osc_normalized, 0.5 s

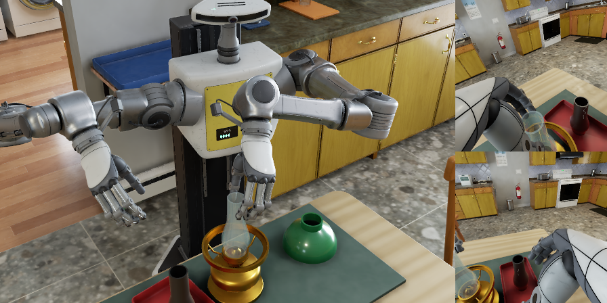R 488 -419 1092, 23 54 -81, 92 -40 0, 74, tips 11 5 134, 25 96 135, 6 96 135, -11 96 131. L 573 -234 1079, -2 -36 -93, -100 9 -1, 48, tips 13 -18 134, 23 -82 136, 5 -83 135, -11 -78 131. Camera 1352 -624 1790, -75 36 -55, 43 90 -1

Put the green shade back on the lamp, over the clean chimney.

[-0.001, 0.001, 0.001, 0.000, 0.000, 0.000, -0.43, 0.000, 0.000, 0.000, 0.000, 0.000, 0.000, 0.000, 0.000, 0.000, 0.000, 0.000, 0.000, -0.049, 0.353, 0.333, -0.009, 0.008, -0.036, -0.60, -0.018, 0.086, 0.000, 0.002, -0.100, 0.004, 0.000, -0.101, 0.003, 0.000, -0.123, 0.001]
